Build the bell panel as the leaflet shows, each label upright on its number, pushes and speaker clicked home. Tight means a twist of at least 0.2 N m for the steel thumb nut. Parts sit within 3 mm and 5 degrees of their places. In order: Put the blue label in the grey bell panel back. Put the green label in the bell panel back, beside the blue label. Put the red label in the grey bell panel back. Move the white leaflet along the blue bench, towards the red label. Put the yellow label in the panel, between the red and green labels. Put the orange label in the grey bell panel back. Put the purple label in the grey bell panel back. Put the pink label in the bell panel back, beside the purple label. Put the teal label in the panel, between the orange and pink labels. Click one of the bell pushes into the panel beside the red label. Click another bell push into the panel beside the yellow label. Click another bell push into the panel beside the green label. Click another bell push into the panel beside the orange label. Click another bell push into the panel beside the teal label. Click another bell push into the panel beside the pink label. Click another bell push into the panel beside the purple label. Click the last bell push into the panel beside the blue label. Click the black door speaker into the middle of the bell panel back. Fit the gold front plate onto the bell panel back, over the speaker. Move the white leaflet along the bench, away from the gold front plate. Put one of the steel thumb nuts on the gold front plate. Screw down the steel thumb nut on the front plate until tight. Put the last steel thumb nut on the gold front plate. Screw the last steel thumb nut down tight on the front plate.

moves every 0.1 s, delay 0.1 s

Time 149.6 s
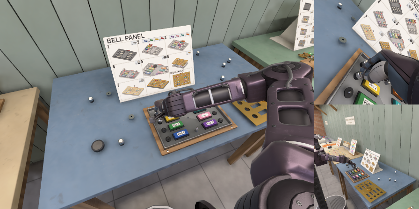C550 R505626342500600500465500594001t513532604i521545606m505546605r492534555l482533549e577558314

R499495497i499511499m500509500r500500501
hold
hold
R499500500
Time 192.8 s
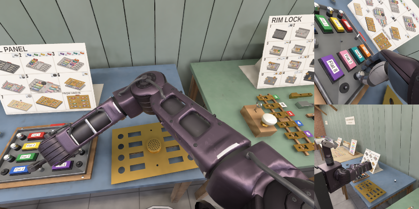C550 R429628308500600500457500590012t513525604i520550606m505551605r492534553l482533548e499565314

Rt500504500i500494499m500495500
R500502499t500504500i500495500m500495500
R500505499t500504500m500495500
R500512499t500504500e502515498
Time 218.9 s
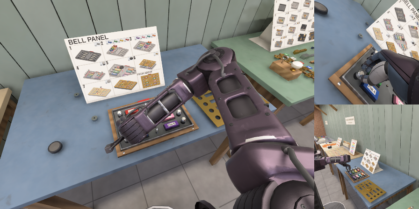C550 R471628320500600500449500586012t513527604i520552605m505553605r492534554l482533549e540556325

R499501499t500503500i500496500
Rt500503500i500496500m500495500
R499503499t500504500i500496500m500495500
R499509499i500496500m500495500
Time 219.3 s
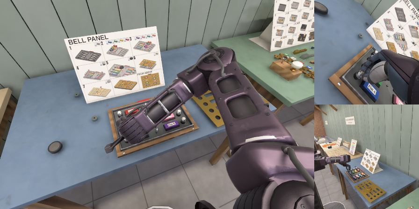C550 R471629320500600500449500586004t513531604i520548605m505548605r492534555l482533550e540556325

R500514499t500504500i500496500m500495500
R500514499t500501500i500498500m500501500
R500510499t501504498i499499499m500502500
R500495500t501499499i500503499m500506501e499493500
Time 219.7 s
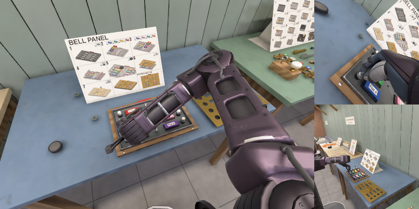C550 R471630321499600501449499586000t512532605i521546606m505543604r492534555l482533550e539558326

R500479500t501490500i500510500m501513502e503481501
R500476500t501484501i500513500m500517502
Ri500513500
R500496498t500492500m500507500
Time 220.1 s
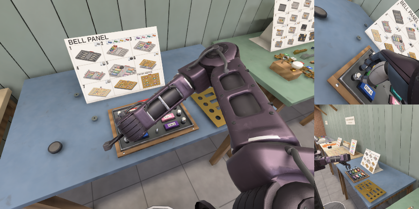C550 R472624319500600500449500586023t513522604i521557606m505557606r492534555l482533550e540553325

hold
hold
hold
R486499498500497500500t500495500i499505500m500505499
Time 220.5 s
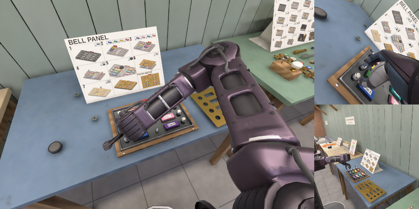C550 R471624320500600500449500586032t513517604i520562605m505562606r492534555l482533550e540553325

R471499496500493500500t500487500i499513500m500513499
R453499494500489500500i500512500m500513500e463499499
R444500493500486500500t500491500i500508500e456499497
R440500493500485500500e455498494
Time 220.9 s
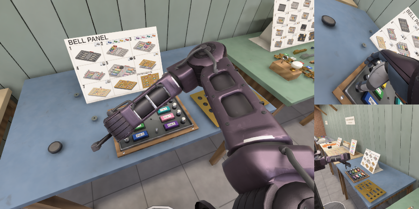C550 R459624318500600500441500581055t513506604i520573605m505574605r492534555l482533550e533553325

R439499493501485500500e454500491
R440499493501485500500e454501488
R439499493501484501500e455502486
R438499493500484501500e457505483
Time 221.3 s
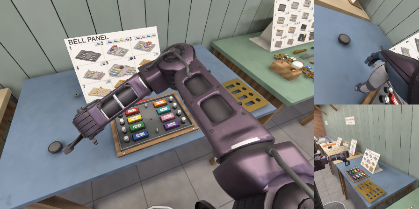C550 R437624316501600500426500567059t513504604i520575605m505575605r492534555l482533550e515552322

R438499493500484501500e459516481
R439501492500485501500e464530479
R442504493501485501500e465538475
R454510494501488501500e470537475
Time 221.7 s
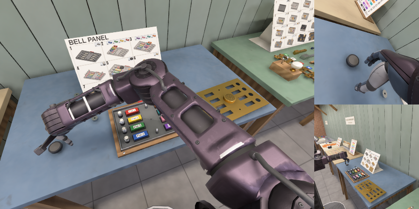C550 R413624314500600500414500550059t513504604i520575605m505575605r492534555l482533550e499557315

R469514496501492501500e477530478
R484512498500496501500e488520486
hold
hold
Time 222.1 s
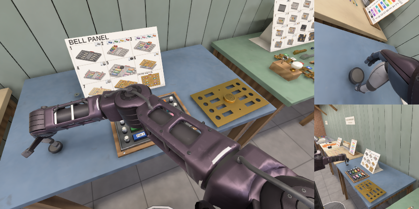C550 R402628313500600500409500542059t513504604i520575605m505575605r492534555l482533550e490569307

hold
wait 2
R501500499
hold
hold
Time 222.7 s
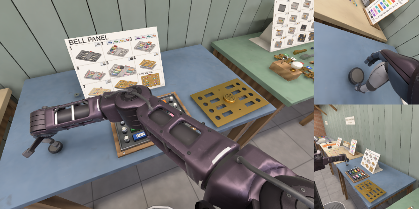C550 R402628313499600500409500542059t513504604i520575605m505575605r492534555l482533550e490570307

hold
R500507498
R500515497500500499500t500506500i500495500m500495500e499517494
R500522497e500525491
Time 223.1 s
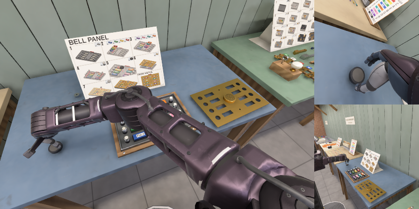C550 R403630313500600500409500542059t513504604i520575605m505575605r492534555l482533550e490570307

R500521498i500495500m500495500e501526490
R501514500t500505500i500495500m500495500
Rt500505500i500495500m500495500
Ri500495500m500495500
